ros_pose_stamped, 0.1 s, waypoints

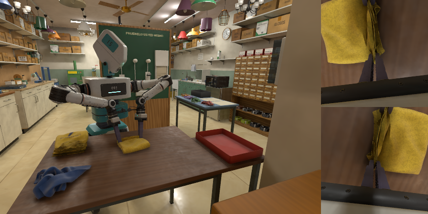R 350 -78 820, 25 9 -97, 96 -17 23, 7. L 384 72 821, 20 -17 -97, -96 17 -23, 7. Base. Camera 1298 -511 1306, -74 63 -24, 64 76 0
right_pose: {position: {x: 0.3499, y: -0.0776, z: 0.8204}, orientation: {x: 0.756, y: 0.642, z: 0.124, w: 0.046}}
right_gripper: {position: 0.0066}
left_pose: {position: {x: 0.3842, y: 0.0719, z: 0.8211}, orientation: {x: -0.630, y: 0.765, z: -0.129, w: 0.024}}
left_gripper: {position: 0.0070}
base: {forward: 0.0000, left: 0.0000, turn_left: 0.000}

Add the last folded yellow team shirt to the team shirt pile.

right_pose: {position: {x: 0.3528, y: -0.0786, z: 0.8184}, orientation: {x: 0.757, y: 0.641, z: 0.119, w: 0.045}}
right_gripper: {position: 0.0051}
left_pose: {position: {x: 0.3861, y: 0.0712, z: 0.8201}, orientation: {x: -0.631, y: 0.766, z: -0.124, w: 0.024}}
left_gripper: {position: 0.0053}
